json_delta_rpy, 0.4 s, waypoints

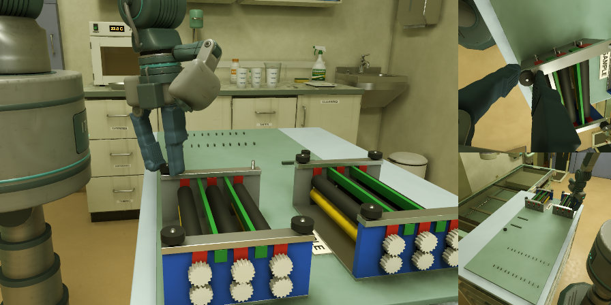R 347 -353 111, 9 -8 -99, 77 -62 12, 25. Base. Camera 296 -905 296, 24 93 -28, 97 -25 1

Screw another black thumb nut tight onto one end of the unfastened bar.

{"arm": {"position": {"x": -3.9, "y": 2.3, "z": -0.3}, "rotation": {"roll": 0.5, "pitch": 0.1, "yaw": -3.0}, "grip": 0.00}, "base": {"forward": -0.1, "left": 0.1, "turn_left": 0.0}}
